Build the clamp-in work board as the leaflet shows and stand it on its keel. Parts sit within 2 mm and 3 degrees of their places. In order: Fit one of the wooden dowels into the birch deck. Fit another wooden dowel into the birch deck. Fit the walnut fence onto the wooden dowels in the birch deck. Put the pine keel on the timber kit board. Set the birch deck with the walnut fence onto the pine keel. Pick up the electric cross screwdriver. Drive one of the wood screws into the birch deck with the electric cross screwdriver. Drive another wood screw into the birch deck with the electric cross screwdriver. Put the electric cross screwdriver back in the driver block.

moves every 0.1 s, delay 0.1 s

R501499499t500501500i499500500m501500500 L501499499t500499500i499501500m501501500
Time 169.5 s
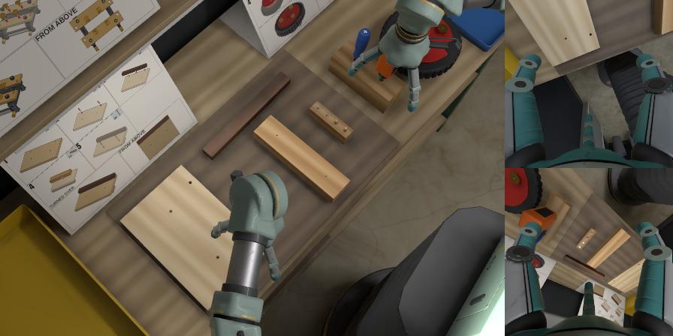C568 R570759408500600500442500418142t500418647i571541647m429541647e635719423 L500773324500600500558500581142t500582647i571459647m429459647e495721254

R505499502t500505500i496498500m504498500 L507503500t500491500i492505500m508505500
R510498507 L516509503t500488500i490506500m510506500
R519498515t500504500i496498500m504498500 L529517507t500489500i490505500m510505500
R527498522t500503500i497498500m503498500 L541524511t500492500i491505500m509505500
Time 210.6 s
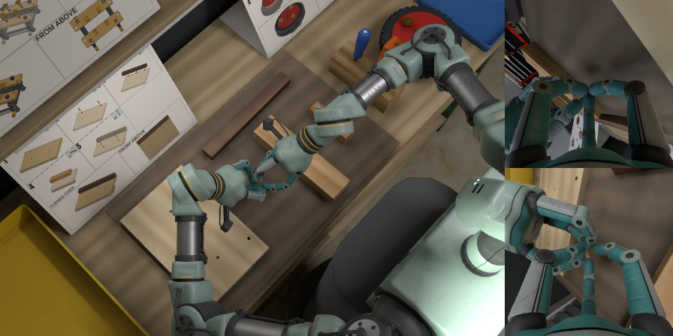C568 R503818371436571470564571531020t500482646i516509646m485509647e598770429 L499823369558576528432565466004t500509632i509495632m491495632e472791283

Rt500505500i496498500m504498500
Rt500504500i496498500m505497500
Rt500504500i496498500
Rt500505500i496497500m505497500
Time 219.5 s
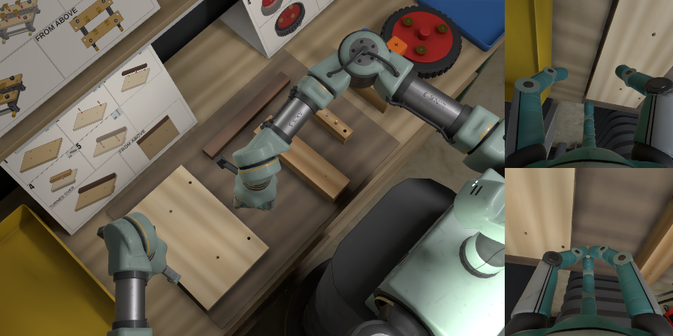C568 R498810352500600500590500544003t500490647i508504646m492503646e551735401 L445799315500600500498500600074t500551647i536479647m464479647e459740245

R492517457500500500500 Lt500488500i489506500m510506500
R495523473 Lt500488500i489506500m510506500
R498524486 Lt500488500i489506500m511506500
R500518494 Lt500488500i491505500m510506500
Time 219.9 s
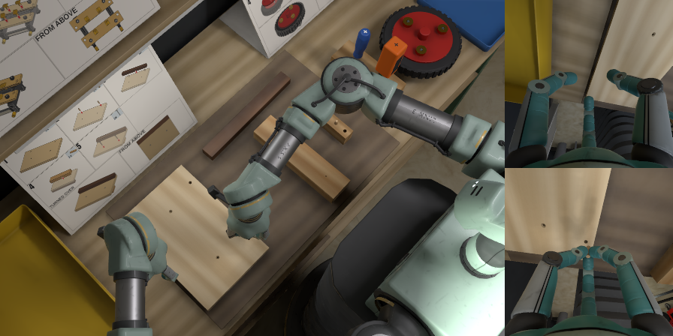C568 R495816339501600500590499544003t500490647i508504646m492503646e543739389 L445799315500600500498500600046t500537647i523486647m475486647e459740246

R501510498 Lt500488500i495503500m505503500
Lt500488500i497502500m504503500
Lt500498499i496502498m504502498
Lt500497498i492505496m509505496
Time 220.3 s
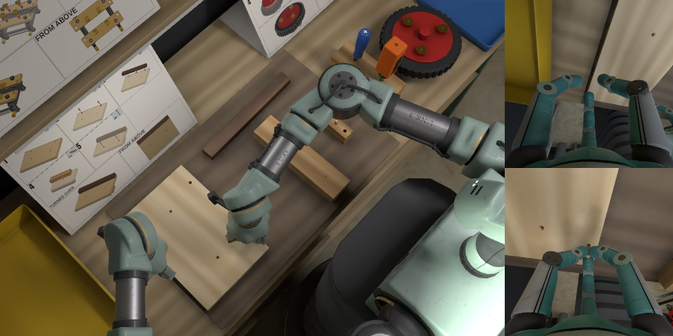C568 R495820338500600500590500544003t500490647i508504646m492503646e542742388 L445799315500600500498500600025t500522647i517490647m483490647e459740246

Lt500499500i499501500m501500500
Lt500495499i497502499m502501499
Lt500494499i497502499m503502499
Lt500499501i503498501m497499501
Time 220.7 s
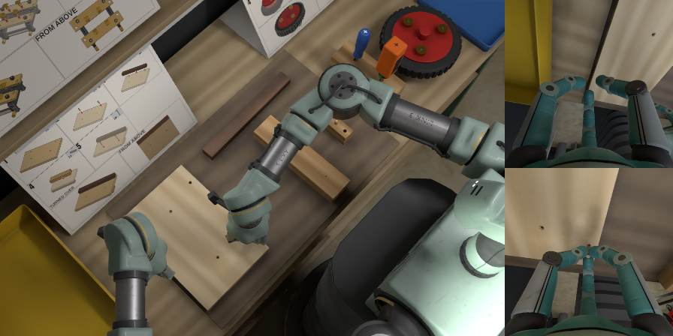C568 R495820338500600500590500544003t500490647i508504646m492503646e542742388 L445799315500600500498500600016t500520645i512493645m487493645e459740245

R502498501 Lt500501501i501499501m499500501
Lt500498499i498501499m503502499
Lt500499500i503498501m498498501
hold
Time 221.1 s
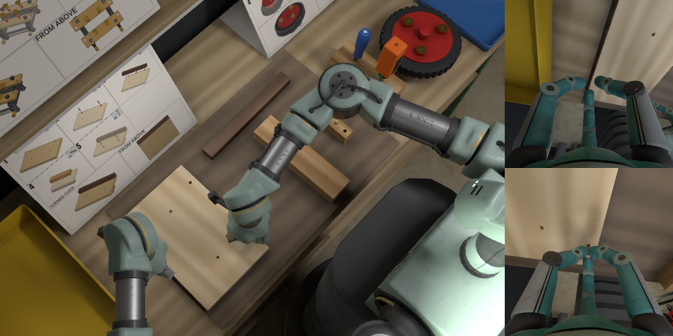C568 R495820338500600500590500544003t500490647i508504646m492503646e542742388 L445799315500600500498500600013t500518645i511493645m489494645e459740245

R502499500
Lt500500501m498499501
Rt500512494i493493495m510492493
R502500500
R503502500499500502500
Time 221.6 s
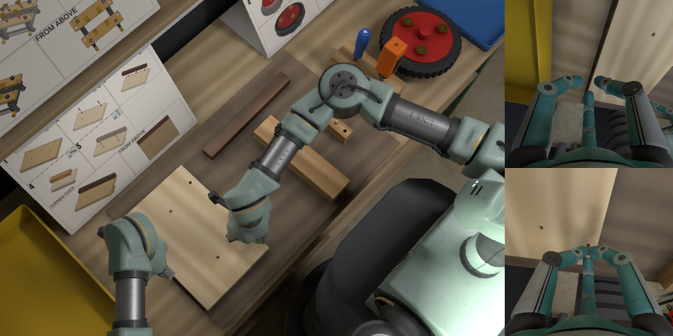C568 R495820338500600500590500544003t500490647i508504646m492503646e542742388 L445799315500600500498500600020t500518647i516491646m485491647e459740245

R503504500499500503500
R503505500
R502506499
R501506499
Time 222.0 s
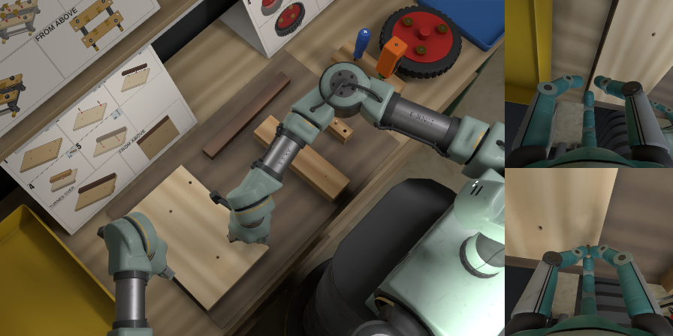C568 R496821338498600499590502544003t500490647i508504646m492504646e543743389 L445799315500600500498500600020t500518647i516491646m485491647e459740245

R501505499
Ri491493494m510491493
Rt499513493i490492493m512490492
Rt499514492i488491492m513489491
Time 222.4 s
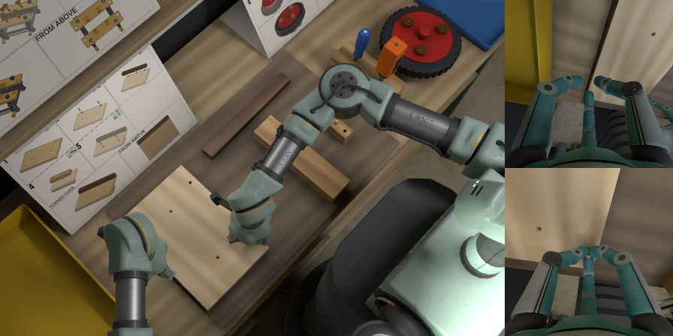C568 R495822338497600499590503544003t500490647i508504646m492504646e543745389 L445799315500600500498500600020t500518647i516491646m485491647e459740245

Rt499515492i487491492m514489490
hold
hold
R501499500
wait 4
R502499500
Ri485491490m516493490
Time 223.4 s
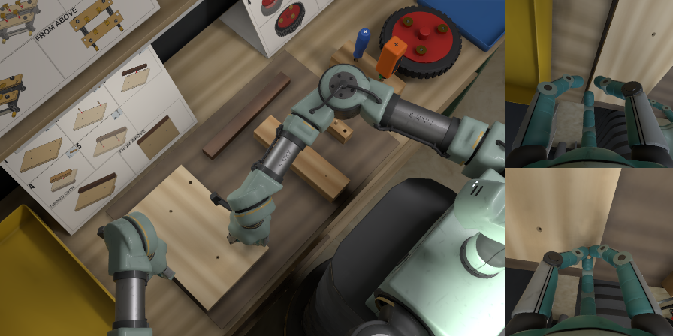C568 R495822338497600499590503544002t500492646i509503646m491501646e543745389 L445799315500600500498500600020t500518647i516491646m485491647e459740246

Rt500509495i485494491m517498491
Rt500508495i486496491m516498491
Ri486496491m515498491
Rt500506495i487497492m513497492
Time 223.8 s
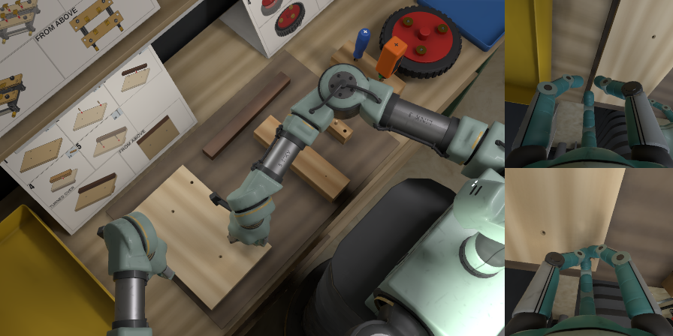C568 R495823338497600499590503544000t500494645i508501645m492499645e543745389 L445799315500600500498500600020t500518647i516491646m485491647e459740245

R502498500t500500498i494501496m506501496
Rt500491500i504507500m496507500
Rt500487502i509509502m491510502
hold
